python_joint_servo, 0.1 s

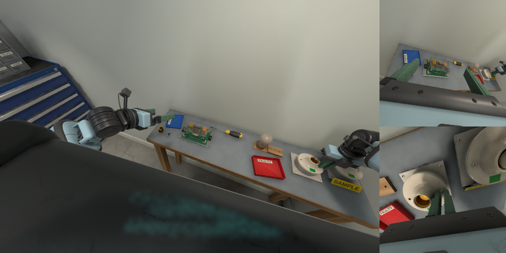R joints 74 50 -85 51 -93 72 9, 508 -513 64, -2 0 -100, -15 -99 0, 9. L joints 8 56 -8 140 38 -52 -136, 418 246 280, 80 -39 -44, -30 -91 27, 110. Torso joints 519. Base. Camera 82 23 641, 63 19 -75, 29 -96 0
right.servo_j([1.299, 0.875, -1.490, 0.890, -1.622, 1.261, 0.163])
right.gripper.move(0.009)
left.servo_j([0.147, 0.983, -0.147, 2.449, 0.659, -0.914, -2.376])
left.gripper.move(0.110)
torso.move(0.519)
base.move(0.000, 0.000, 0.000)

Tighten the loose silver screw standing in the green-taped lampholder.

right.servo_j([1.309, 0.880, -1.487, 0.884, -1.626, 1.267, -0.353])
right.gripper.move(0.023)
left.servo_j([0.144, 0.984, -0.145, 2.449, 0.660, -0.912, -2.376])
